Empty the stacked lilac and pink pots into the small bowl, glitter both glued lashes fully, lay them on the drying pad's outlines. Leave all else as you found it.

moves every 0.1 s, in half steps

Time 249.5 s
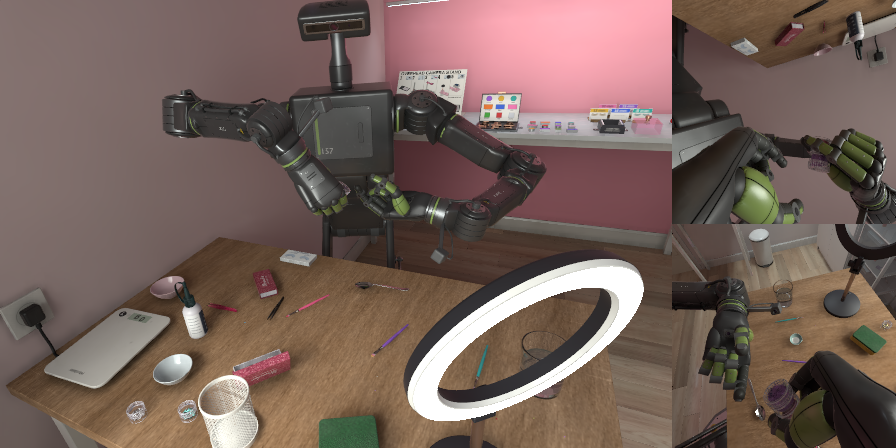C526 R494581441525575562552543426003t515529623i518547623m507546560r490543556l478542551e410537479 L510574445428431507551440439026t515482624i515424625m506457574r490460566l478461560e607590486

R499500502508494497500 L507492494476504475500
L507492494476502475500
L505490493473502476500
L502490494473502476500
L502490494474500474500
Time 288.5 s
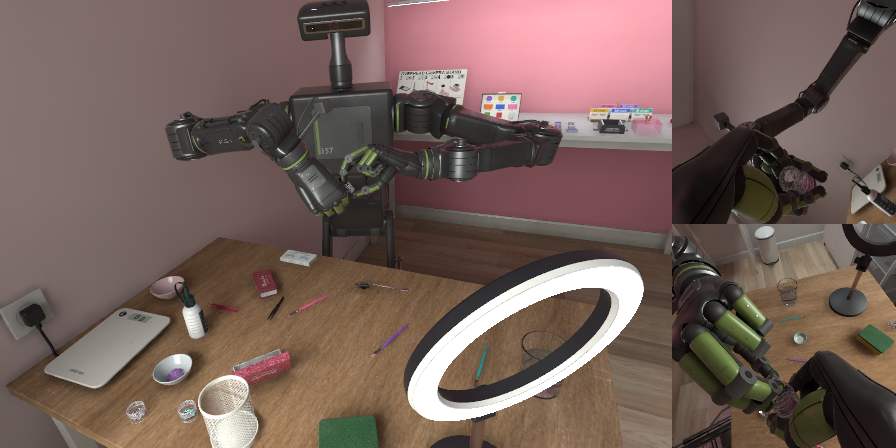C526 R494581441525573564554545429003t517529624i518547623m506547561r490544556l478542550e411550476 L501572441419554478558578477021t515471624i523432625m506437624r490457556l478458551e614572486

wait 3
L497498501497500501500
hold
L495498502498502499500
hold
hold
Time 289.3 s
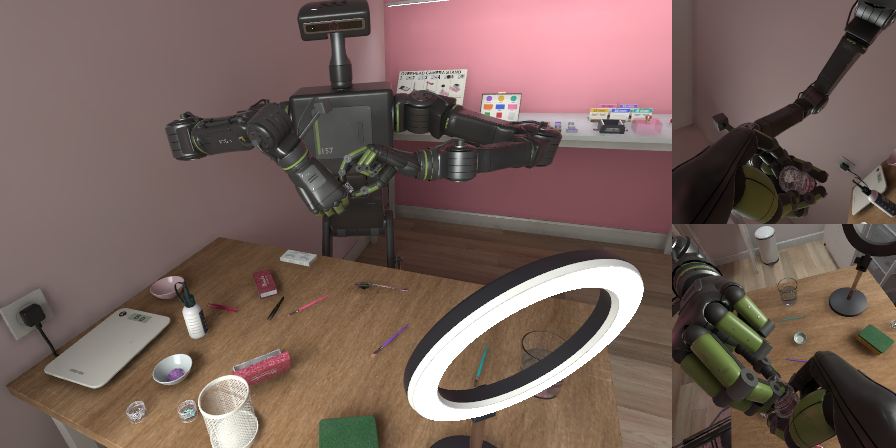C526 R494581441525573564554545429003t517529624i518547623m506547561r490544556l478542550e411550476 L501572440418553478558578475021t515471624i523432625m506437624r490457556l478458551e613572486

L497500501
L496500500
L496498500
L496498500
L496498500t504472490i498518494m500509497
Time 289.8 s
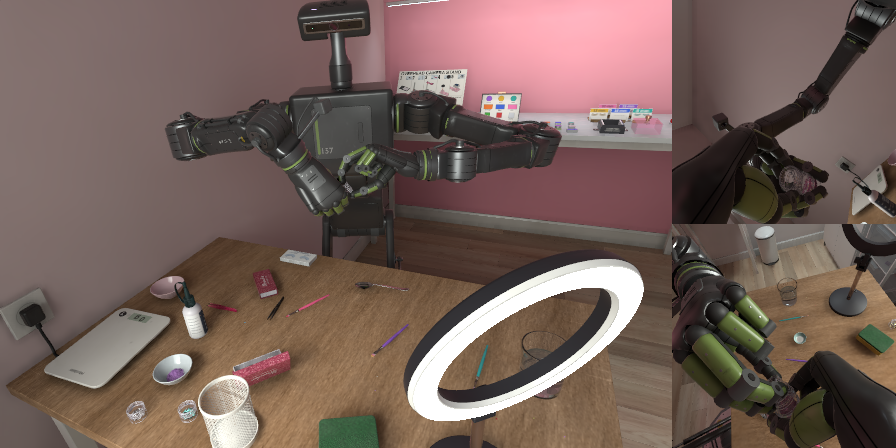C526 R494582441525572564554545429003t517529624i518547623m506547561r490544556l478542550e411550476 L501572440418553478558578475021t515471624i523432625m506437624r490457556l478458551e613572485

L496498500t504470488i498519493m500510496
Rt502529489i504478488 L496496498t505467486i497521492m500511495
Rt502533487i505475485 Lt505466485m499512495
Rt502531488i505476486 L496498500i497521492
Rt501525491i503481490 L496498500
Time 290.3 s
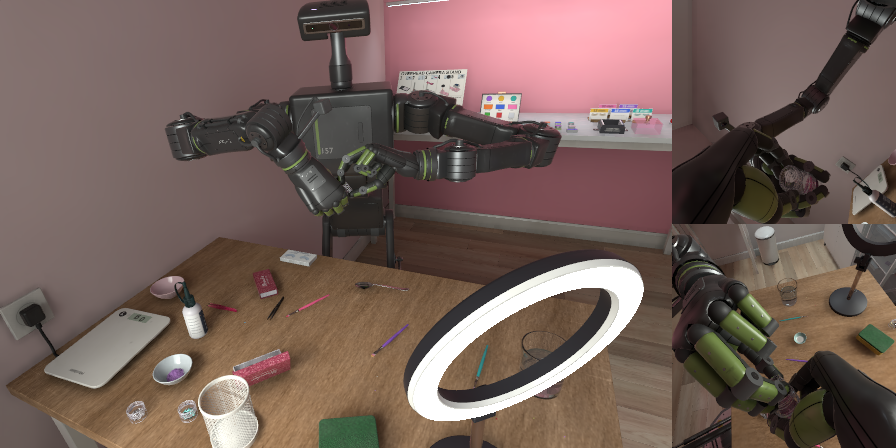C526 R494581441525572564554545429002t517529623i518547623m506547561r490544556l478542550e411550476 L500571439418553478558578475020t515470624i523432625m506437624r490457556l478458551e612572485

Rt501527491i504480490 L496496500
Rt502531489i505477487 L496496500
Rt502529489i504478487 L496498500
Rt501526491i504480489
Ri504481490
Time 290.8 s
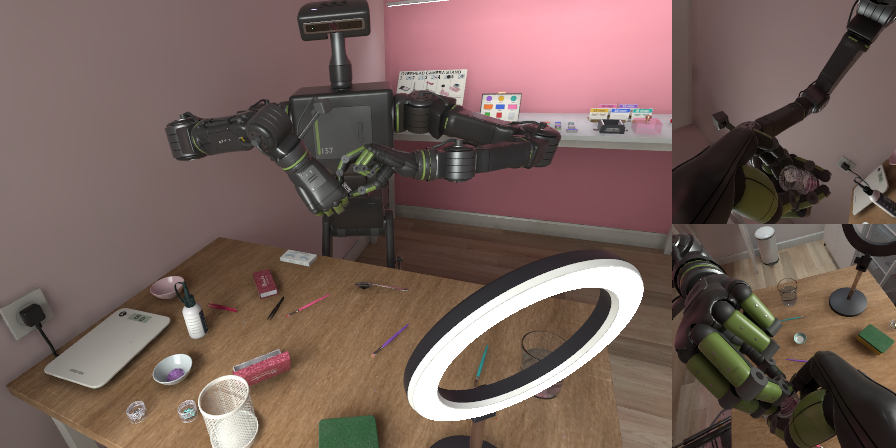C526 R494581441525572564554545429002t517529623i518547623m506547561r490544556l478542550e411550476 L500571439418553478558578475020t515470624i524432625m506437624r490457556l478458551e612572484

hold
hold
L497496501501500498500
L496496500506504491500
L493496497510508485500
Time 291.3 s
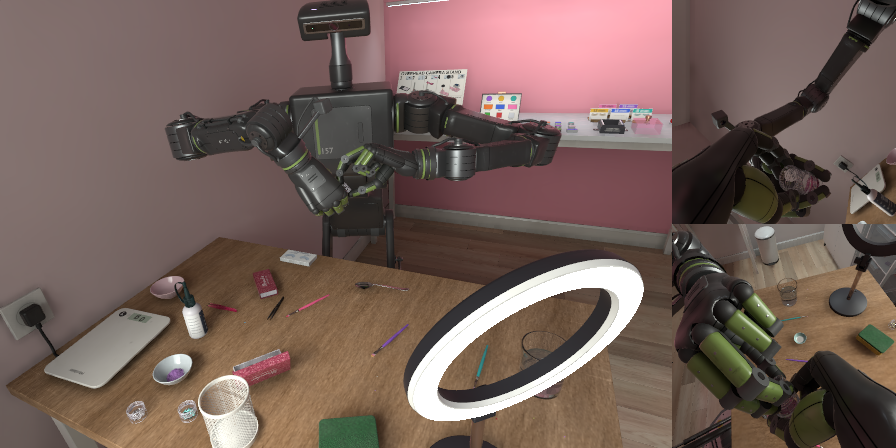C526 R494581441525572564554545429003t517529623i517547623m506547561r490544556l478542550e411550476 L500571439420556480559577476020t515470624i524432625m506437624r490457556l478458551e612570483

Rt501528491i504479489 L493498497514510482500
Rt502531488i505476486 L493498497514510482500
Rt502534486i506473483 L494498500512512481500
Rt502536485i506472482 L494498500511512483500
L494498500511510483500
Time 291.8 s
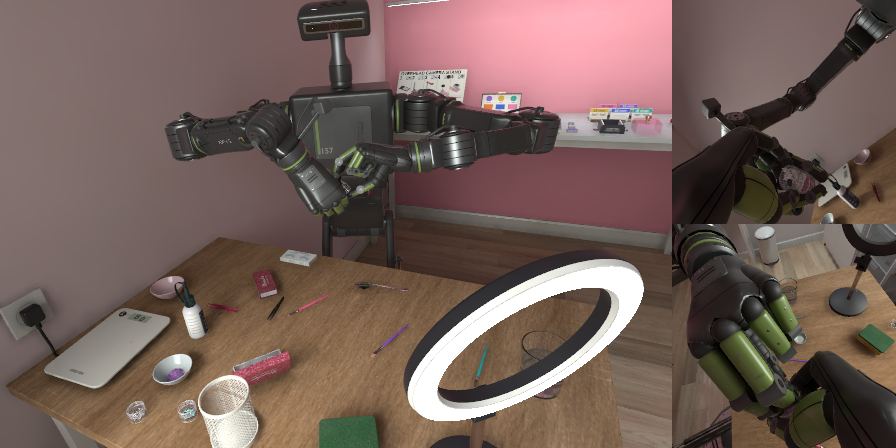C526 R494581441525572564554545429002t517529623i518546623m506547561r490544556l478542550e411550476 L499571438429570496569569478019t515470624i524432625m505438624r490457556l478458551e607562478

Rt501528490i504480489 L494496498511510483500i496523492
Rt501526492i503482491 L494498500510510485500
Rt501528491i504481490 L494498500510508487500
Rt502531488i505477486 L494498500508508486500
Rt503535486i506473484 L496500500505506489500
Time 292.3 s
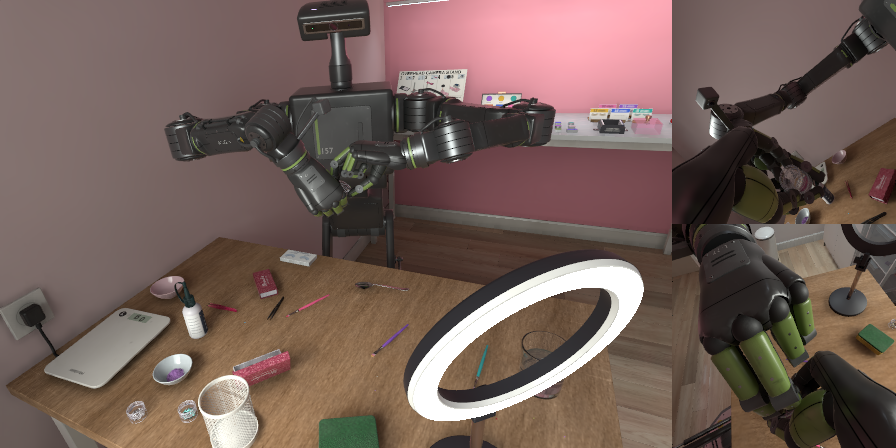C526 R494582441525572564554545429003t516529624i518547623m506547561r490544556l478542550e411550476 L498571438439579509576561477019t516470624i523432625m505439624r490457556l478458551e601556473

Rt503536485i506472483 L498502504498498499500m501509496
L500504506494494509500
L503504510490492513500
L503504510490490515500
L501502507493492512500
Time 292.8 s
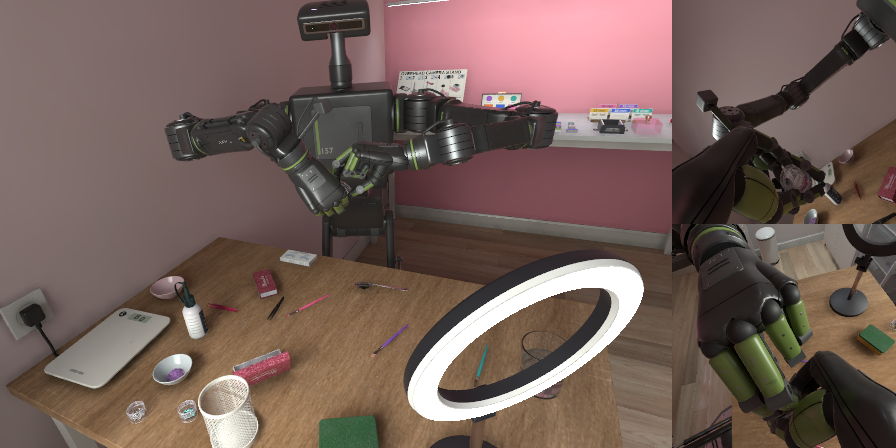C526 R495582441525572564554545429003t516529623i518547623m506547561r490544556l478542550e411550476 L499571439433574501572566478020t517470624i523432625m506438624r490457556l478458551e605559476

L500502506t502467486
Rt502528490i504479488 L498500504497500501500
Rt502526491i504481490 L497500503
Rt502529489i505478487
Rt502528490i504480489
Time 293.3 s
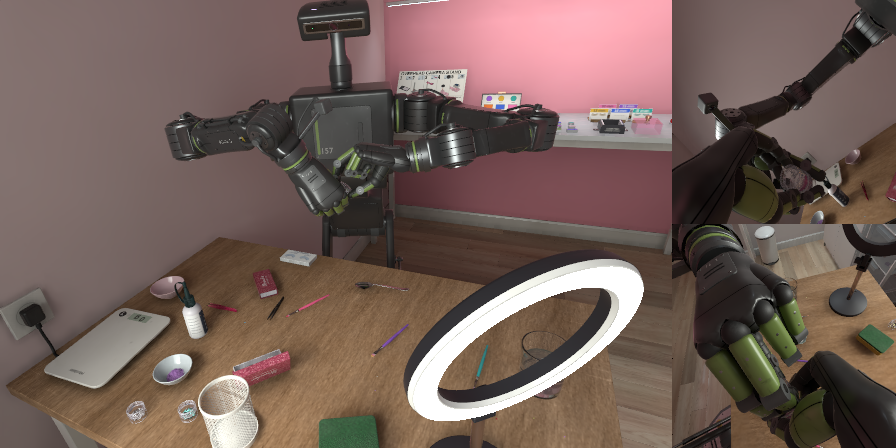C526 R494582441524573564554545429003t516529623i517547623m506547561r490544556l478542550e411550476 L499572439431572499571567478020t516470624i523432625m506438624r490457556l478458551e606560477

Rt502526491i504481490
Rt502528490i504480489
Rt502530489i505478488
Rt502533487i505475485
Rt503535485i506473483 L498498504494506500500t501467486i498523492
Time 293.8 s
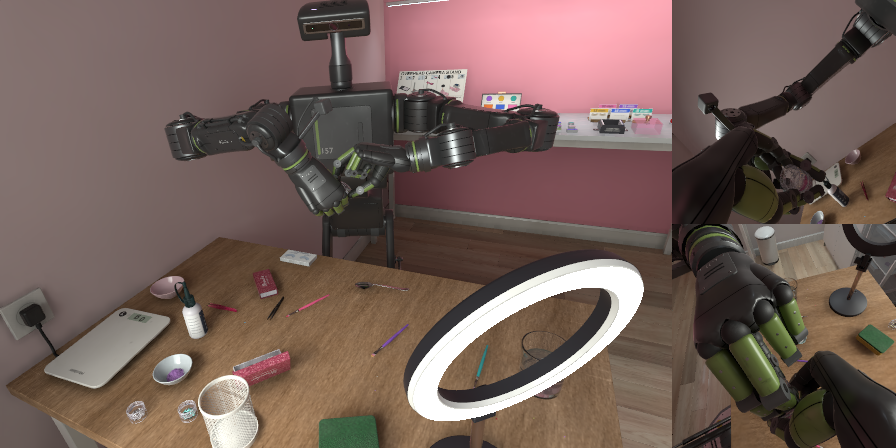C526 R494582441525573564554545429003t516529623i517547623m506547561r490544556l478542550e411550476 L499572439431572499571567478020t516470624i523432625m506438624r490457556l478458551e606560477

Rt503536485i506472483 L497498503478522500500
Ri506473483 L497498503464538498500
Rt503535486i506474484 L495500502458544498500
Rt502528490i504480489 L495498502455546499500
Rt501526492i503481491 L497498503455548499500
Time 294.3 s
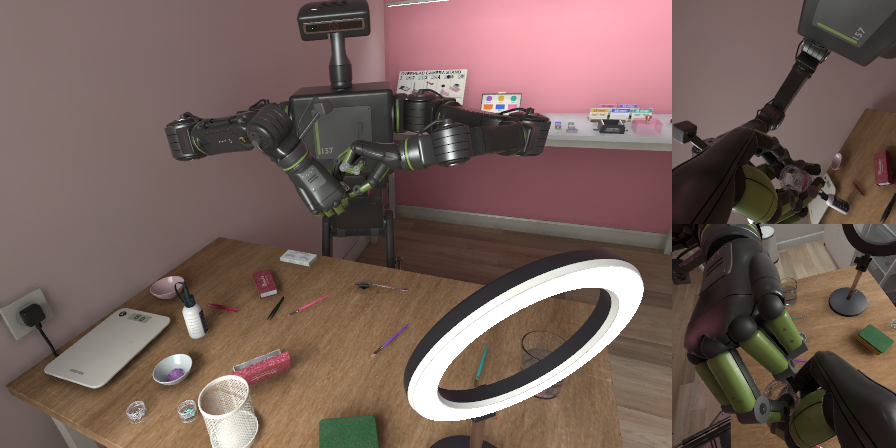C526 R494582441525573564554545428003t516529623i518547623m506547561r490544556l478542550e411550476 L498572439431572499559556442019t514469624i525432625m507438624r490457556l478458551e597561470

L498498504456546497500
Ri504480490 L498498504456546497500t505468486
Rt502527491i504478488 L497498503461540499500
Rt502526491 L497500503478522500500
Ri504479489 L499500502
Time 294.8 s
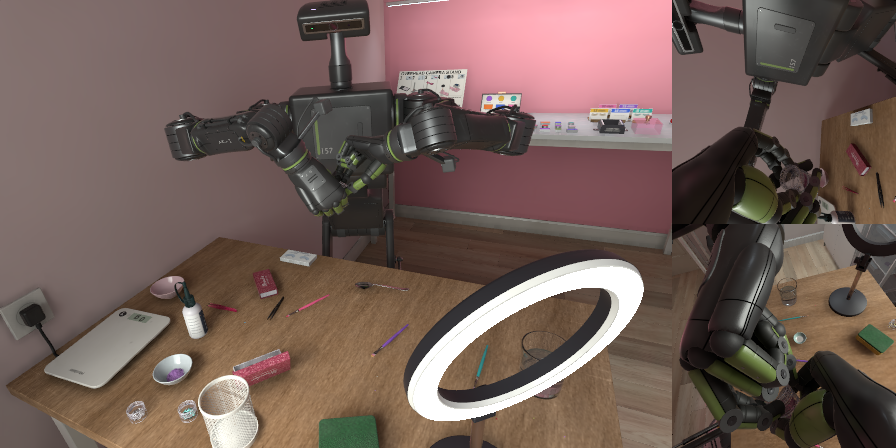C526 R494582441525573564554545429003t516529624i517548624m506547561r490544556l478542550e411550476 L498571439430572499528526408019t515469624i525432625m507438624r490457556l478458551e587557464

Ri504480490
Rt501526491
L499500502498500499500
L499500502484514498500
L498500504468530498500
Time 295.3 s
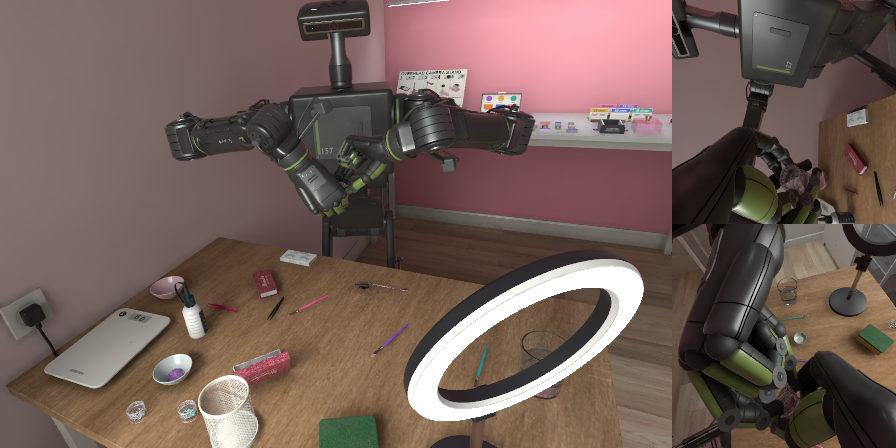C526 R495582441525573564554545429003t516529624i517549624m506547561r490544556l478542550e411550476 L498571439430572499523521405019t515469624i525432625m507438624r490457556l478458551e586557464

L497500503460540499500
L497500503458542498500
L498500504458542498500
L500500504457542500500
L501500503457542500500t505467485i496523491m500508497
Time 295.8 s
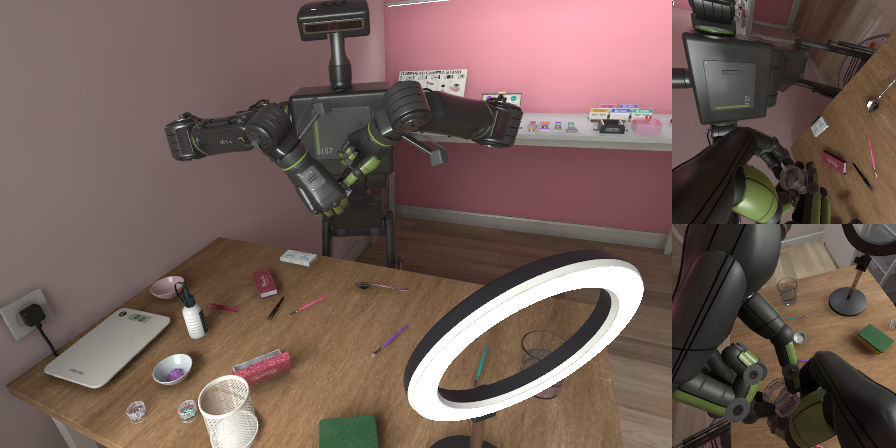C526 R494582441525573564554545429003t516529624i517549624m506547561r490544556l478542550e411550476 L497571440430571499485484403019t515470624i525432625m507438623r490457556l478458551e578551461

Rt502529489i505476487 L501500503457542500500
Rt502532487i506473484 L499500502457542500500
Rt502535485i506470481 L498500504457542500500
Rt502535485 L501500503457542500500
Ri506472482 L501500503458542498500
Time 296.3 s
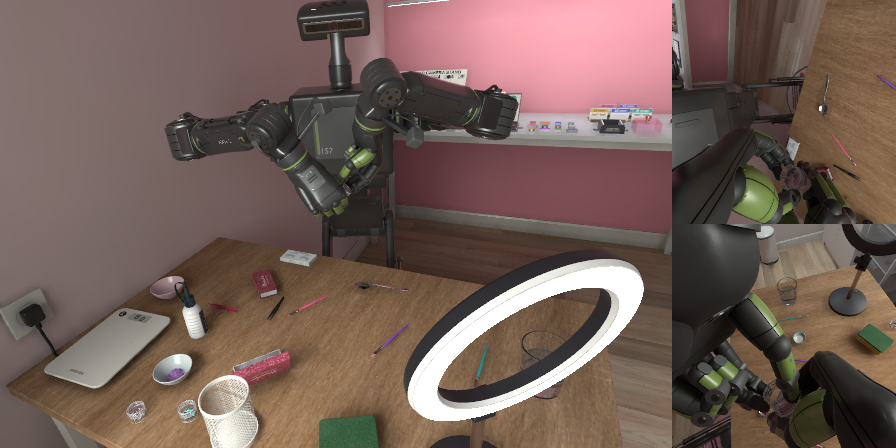C526 R494582441525573564553545429002t517530623i518547623m506547561r490544556l478542550e411549476 L498571441429571500450450430019t516470624i525432625m506439623r490457556l478458551e576547461

Ri506472483 L501500503470528499500
L500500500m500506499
hold
hold
hold
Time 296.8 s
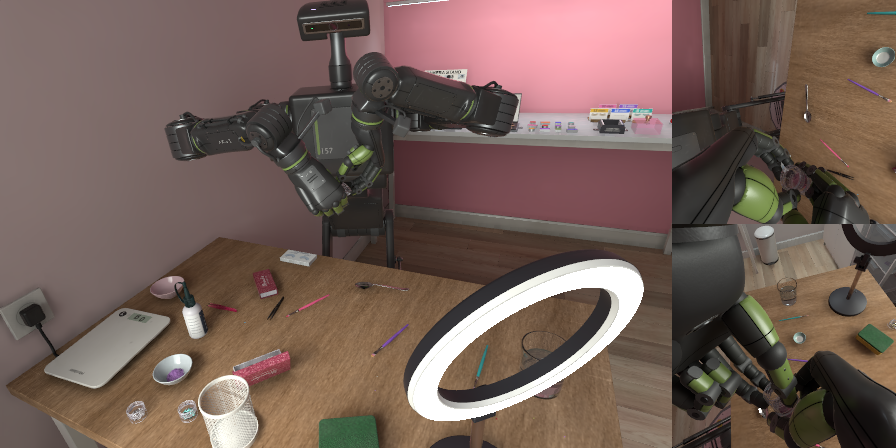C526 R494582441525573564553545429002t517530623i517547623m506547561r490544556l478542550e411549476 L498571441430571500441442444019t516470624i525432625m506439623r490457556l478458551e576545461

L499500502489508500500
L499502502472524499500
L501502503461536501500
L501502503458542502500
L502502501456544502500
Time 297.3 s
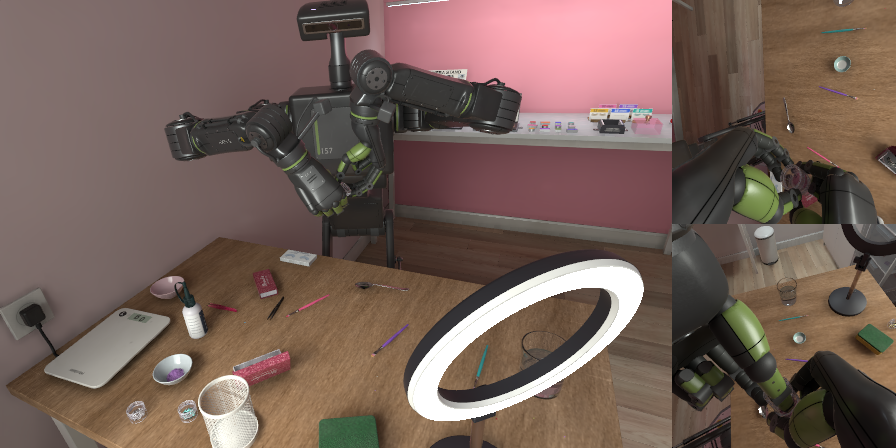C526 R494582441525573564553545428002t518530623i517548623m506546561r490544556l478542550e411550476 L498571441430571500431432475019t518470624i524432625m506441623r490457556l478458551e578544462

L501502498454544501500t501466485m500503500
L500500500454542501500
L500500500457542500500
L500502500457542500500
L500502500456542502500
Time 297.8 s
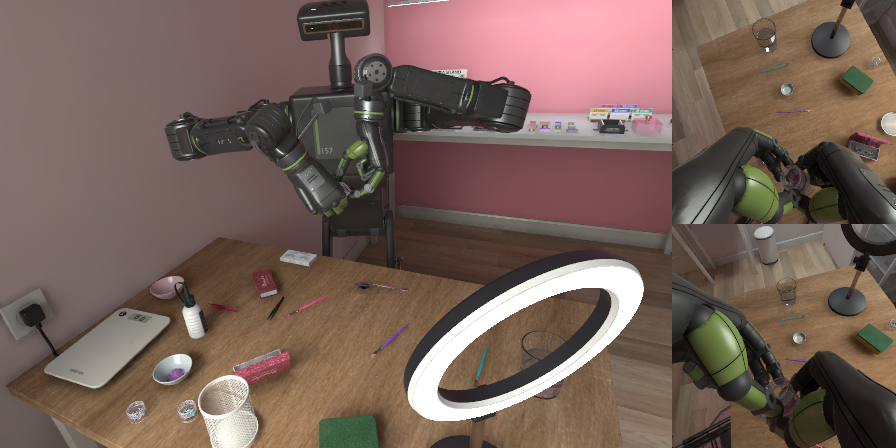C526 R494582441525572564553545428002t518530623i517548623m506546561r490544556l478542550e411550476 L499572441430571500432433532019t517470624i524432625m506441623r490457556l478458551e584545464

L500502500456544502500t501465484i496523491
L500500500456544502500
L499500502464536503500
L497500501482518501500
hold
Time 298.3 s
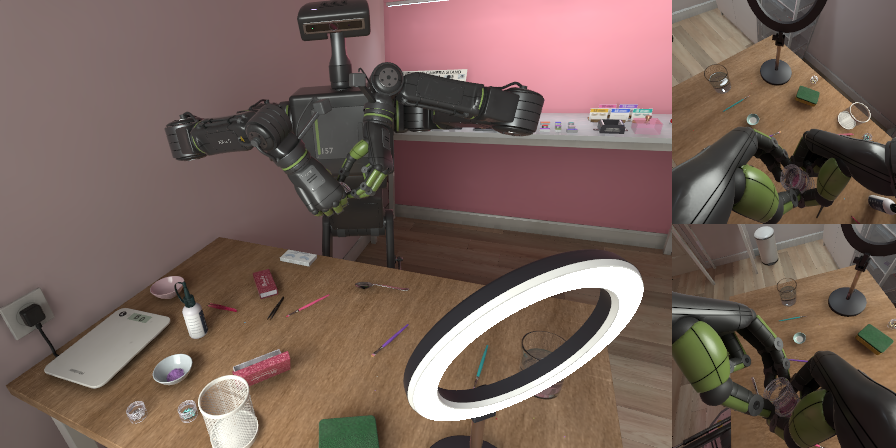C526 R494581441525573564553545428002t518530623i517548623m506546561r490544556l478542550e411550476 L499573441429571501450449570019t517470624i523432625m506441623r490457556l478458551e591548467

L496498500497500501500t500466484m501502500
hold
hold
Lt499466485
hold
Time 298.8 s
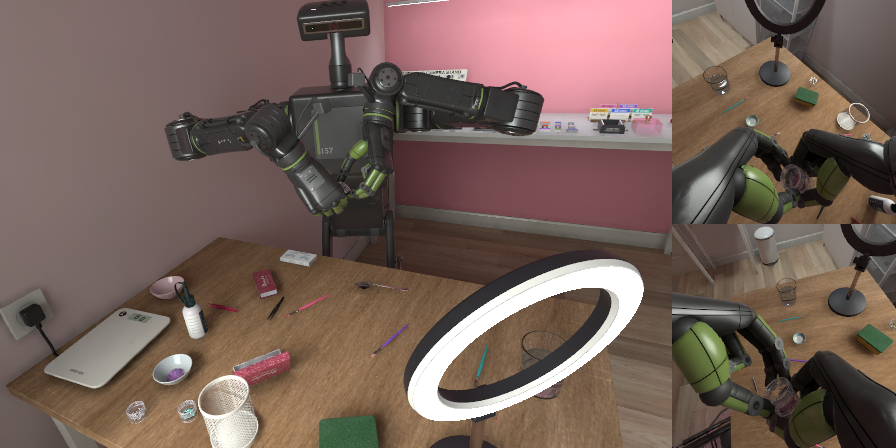C526 R494581441525573564553545428002t518530623i517547623m506546561r490544556l478542550e411550476 L499572441430571500450450571019t517470624i523432625m506440623r490457556l478458551e591548467

L497500501
hold
hold
hold
hold
